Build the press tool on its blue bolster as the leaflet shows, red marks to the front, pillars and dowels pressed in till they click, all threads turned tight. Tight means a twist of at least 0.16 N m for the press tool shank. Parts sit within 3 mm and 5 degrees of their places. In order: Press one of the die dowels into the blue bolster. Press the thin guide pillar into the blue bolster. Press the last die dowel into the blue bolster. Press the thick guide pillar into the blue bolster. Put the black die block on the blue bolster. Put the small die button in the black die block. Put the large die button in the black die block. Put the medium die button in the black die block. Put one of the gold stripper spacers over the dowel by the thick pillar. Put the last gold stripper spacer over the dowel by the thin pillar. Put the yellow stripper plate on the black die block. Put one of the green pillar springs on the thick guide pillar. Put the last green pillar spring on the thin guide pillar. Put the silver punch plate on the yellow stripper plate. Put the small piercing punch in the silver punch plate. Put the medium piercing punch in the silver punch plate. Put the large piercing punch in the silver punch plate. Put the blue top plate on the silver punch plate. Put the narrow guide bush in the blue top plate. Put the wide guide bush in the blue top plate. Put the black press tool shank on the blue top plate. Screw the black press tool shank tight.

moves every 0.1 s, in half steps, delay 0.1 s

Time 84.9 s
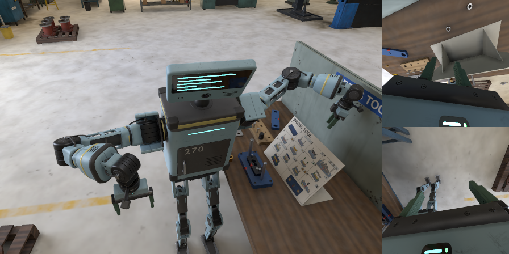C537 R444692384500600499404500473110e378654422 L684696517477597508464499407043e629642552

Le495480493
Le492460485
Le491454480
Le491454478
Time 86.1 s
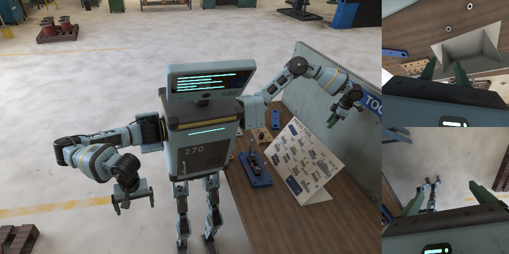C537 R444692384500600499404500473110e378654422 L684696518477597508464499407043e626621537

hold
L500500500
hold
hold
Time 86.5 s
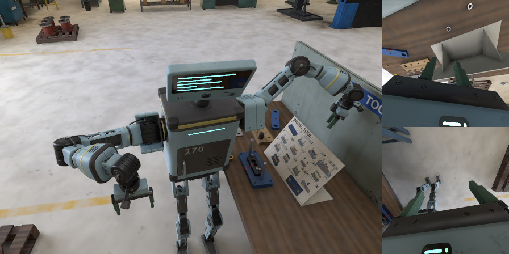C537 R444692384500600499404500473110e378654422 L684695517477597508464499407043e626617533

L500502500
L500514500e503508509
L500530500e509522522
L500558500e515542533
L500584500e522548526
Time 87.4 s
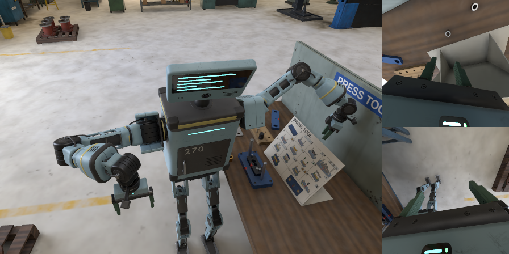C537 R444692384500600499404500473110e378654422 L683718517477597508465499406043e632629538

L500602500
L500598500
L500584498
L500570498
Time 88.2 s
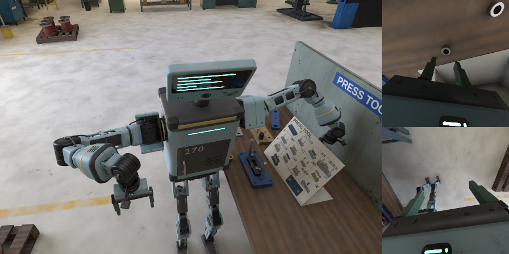C537 R444692384500600499404500473110e378654422 L683754517477597508465499406043e642649534

L500518500
L500506500
hold
hold
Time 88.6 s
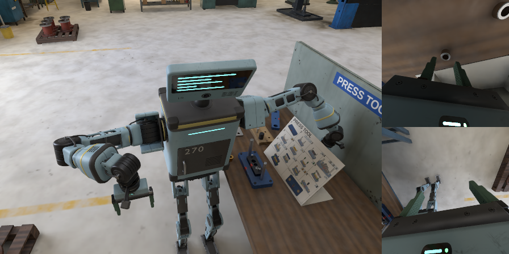C537 R444692384500600499404500473110e378654422 L683759517477597508465499406043e643652533

hold
L500510502
L500522502
L500528500
L500524500
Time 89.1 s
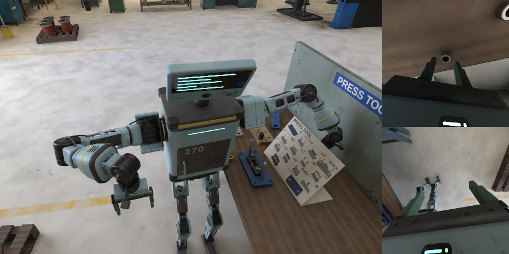C537 R444692384500600499404500473110e378654422 L683762517477597508465499406043e644654532

L498514500
hold
hold
L500500500500500500460
L500502500500500500460
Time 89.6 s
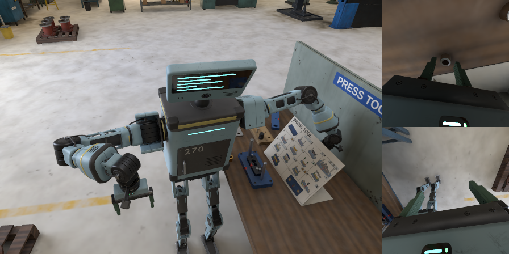C537 R444692384500600499404500473110e378654422 L683764517477597508465499406043e644656531

L500502500500500500462
L500500500
L500498500
L500488500
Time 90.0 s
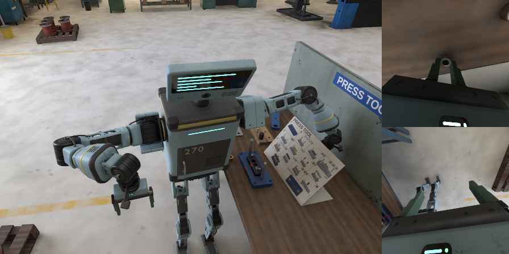C537 R444692384500600499404500473110e378654422 L683764517477597508465499406025e644656531

L500470500
L500442500
L500418500
L500400500e475434514
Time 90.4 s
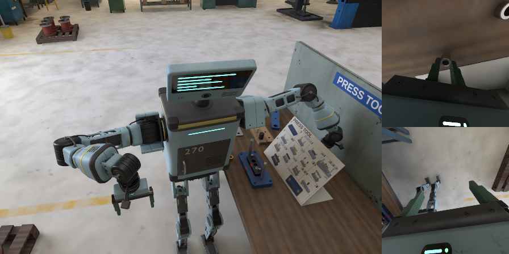C537 R444692384500600499404500473110e378654422 L683758517477597508465499406025e643651533

L500392500e471432514
L500390500e468436513
L500390500
L498392500
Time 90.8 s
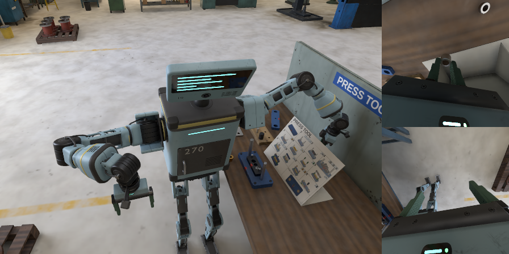C537 R444692384500600499404500473110e378654422 L683736517478597508465499406025e637637536

L500390500
L500390500
L500390500
L500398500e474460498
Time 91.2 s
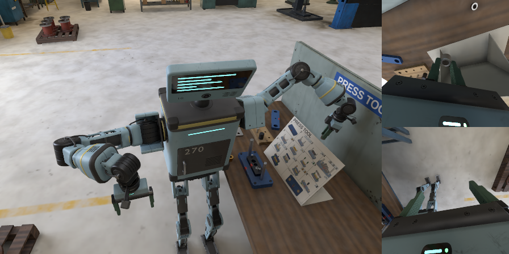C537 R444692384500600499404500473110e378654422 L683712517478597508465499406025e630627539

L500410500
L500434500e485486504
L500462500e494504513
L502482500e498508510
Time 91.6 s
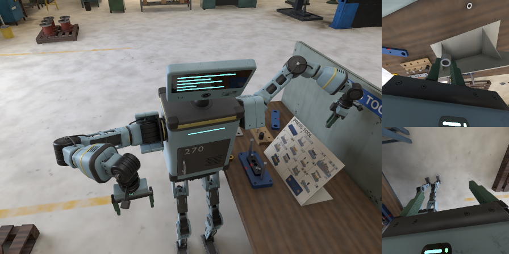C537 R444692383500600499404500473110e378654422 L683693517478597508465499406025e625620539

hold
hold
hold
hold
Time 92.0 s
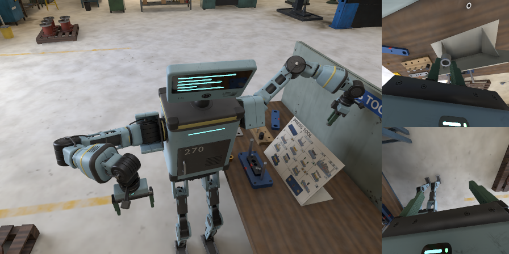C537 R444692384500600499404500473110e378654422 L683690517477597508465499406025e625621540

B500498500
B499493500
B499487500
B499482500
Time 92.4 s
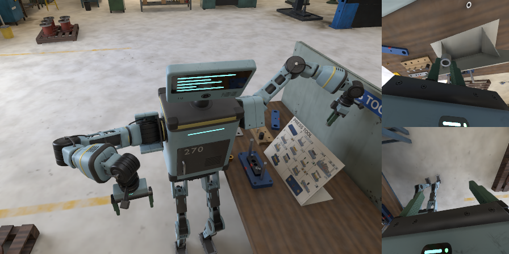C537 R443691383500600499404500473110e377654422 L682691517477597508465499406025e623621540

B499478500
B498474500
B498471499
B497468499
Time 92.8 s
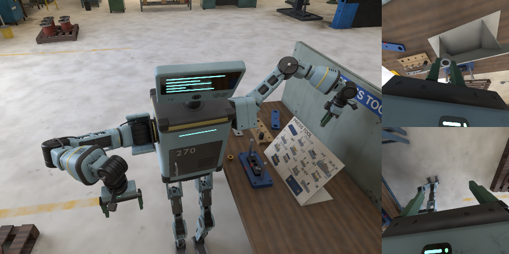C537 R432692381500600499404500473110e368654420 L672691515477597508465499406025e615621538

B497466499
B497464500
B498463500
B498462500
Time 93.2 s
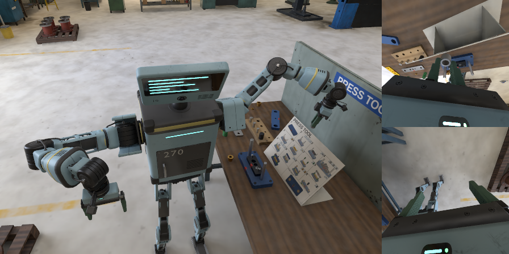C537 R417692379500600499404500474110e354654417 L657691512477597508465499406025e601621535

B497463499
B497464499
B497466499
B498468500
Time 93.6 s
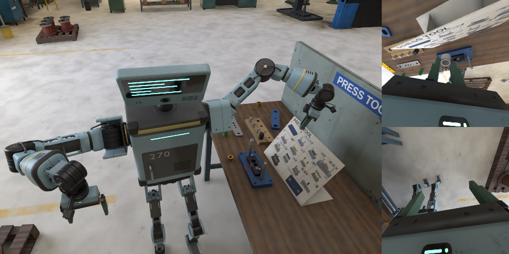C537 R401692376500600499403500474110e338654414 L641690508477597508464499407025e585621532

B498471500
B498475500
B499480499
B499484499
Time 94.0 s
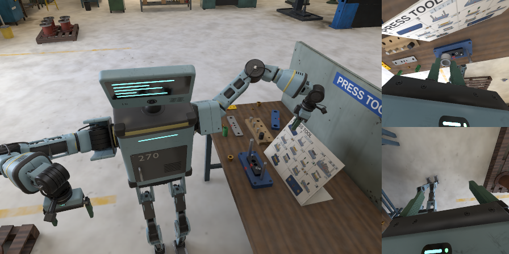C537 R389692373500600499403500474110e326654412 L629690505478597508464499407025e572621529

B499489500
B499494500
hold
hold
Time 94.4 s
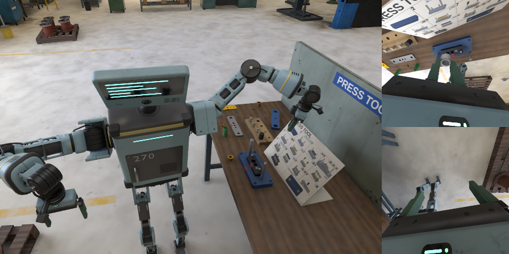C537 R385692372500600499403500474110e321654411 L625690504478597508464499407025e567621528

hold
hold
hold
L492510501500506500500
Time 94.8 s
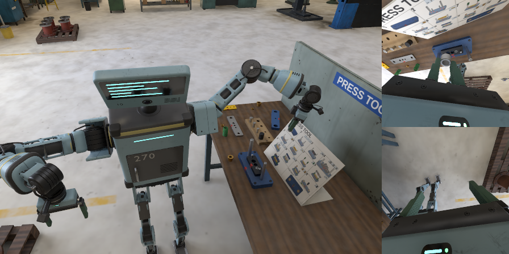C537 R386692373500600499403500474110e321654411 L626691505477597508464499407025e568621528

L481524503500514500500
L465544507500528500500
L452562509500540500500
L442574509500546500500
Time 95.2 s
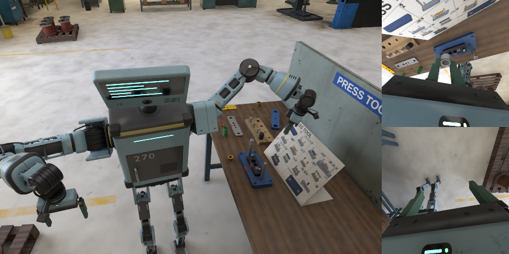C537 R386692373500600499403500474110e321654411 L620698505479597511451499413025e566621531

L438580509500550500500
L436582508500552500500
L436582508500552500500
L436582508500550500500e493502509
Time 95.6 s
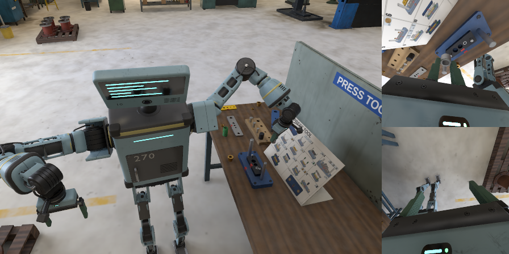C537 R386692373500600499403500474110e321654411 L607715507485597518422500437025e562622537

L436582508500550500500e500504502
L438584509500550502500e508508499
L442586507498546502500
L457586506500536500500
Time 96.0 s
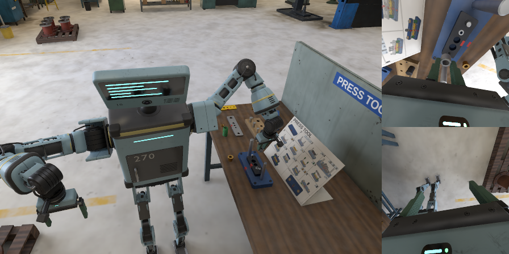C537 R386692373500600499403500474110e321654411 L594733509493597522405500470025e562624538

L473582502500522500500
L488564500500512500500
L496540501
L498518502
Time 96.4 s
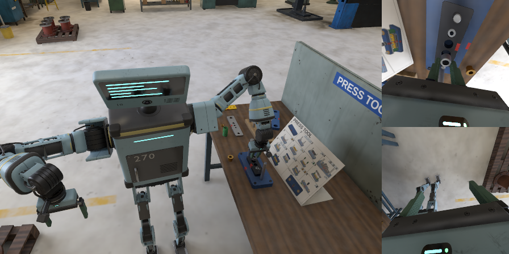C537 R386692373500600499403500474110e321654411 L589749510496597523401500485025e570630534

L500504500
hold
hold
hold
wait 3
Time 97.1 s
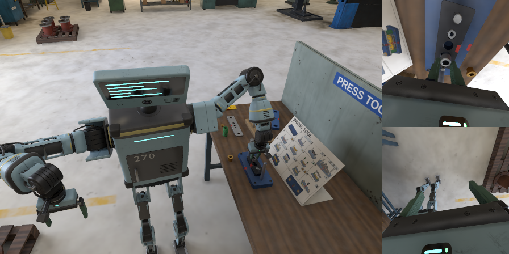C537 R386692373500600499403500474110e321654411 L589750510497597523401500484025e571631533

hold
L500502500
L502504502
L502508502
L500510500
L500512500
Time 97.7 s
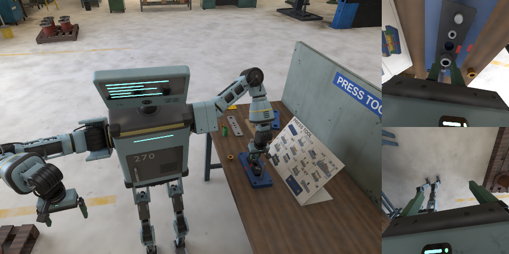C537 R386692373500600499403500474110e321654411 L589751510497597523401500484025e571632533

L500510502
L500510500
L500512500
L500512500
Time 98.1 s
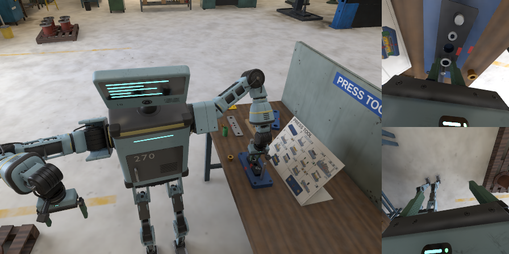C537 R386692373500600499403500474110e321654411 L589754510497597523401500484025e573633533

L500510500
L500510500
L500508500
L500510500
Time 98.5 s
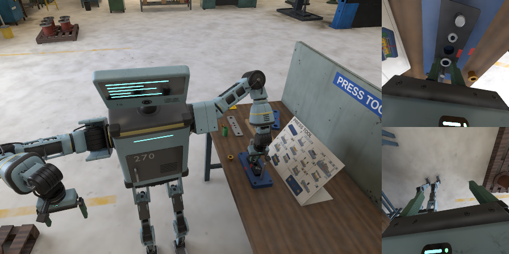C537 R385692373500600499403500474110e321654411 L589755510497597523401500484025e574635532

hold
hold
L500506500
L500502500500500500510
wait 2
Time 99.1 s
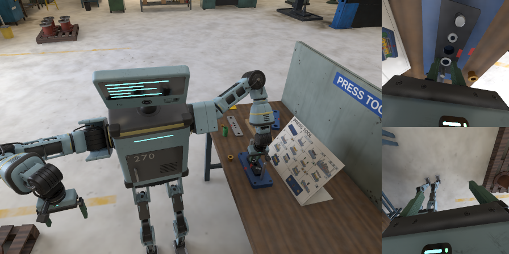C537 R386692373500600499403500474110e321654411 L589755510497597523401500484034e574635532

hold
L498498500
L498488500
L502470500500498500505
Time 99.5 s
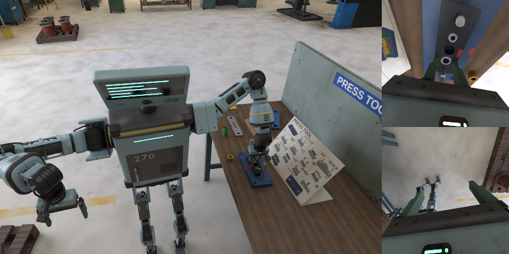C537 R386692373500600499403500474110e321654411 L589755510497597523401500484035e574635532

L510444498498492500500e468468523
L521422495498480500500e457464530
L542416488494464499500
L561420485492448497500
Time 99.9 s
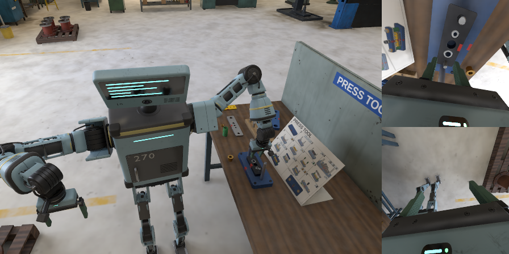C537 R386691373500600498403500474110e321654411 L591744510495597522403500477040e568628536

L574424481490438497500
L578428482490434497500
L578430480493434495500
L578428480493434493500
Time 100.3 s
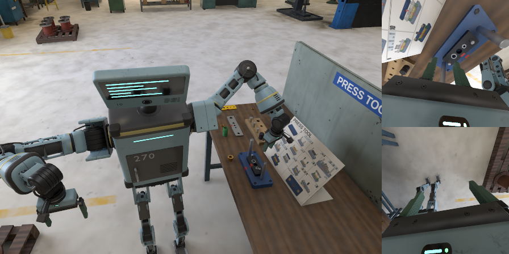C537 R386692373500600499403500474110e321654411 L606727506490599512421499439040e564626538

L580428482495434491500
L582430482495434491500
L582430482496434489500
L582430482498436490500
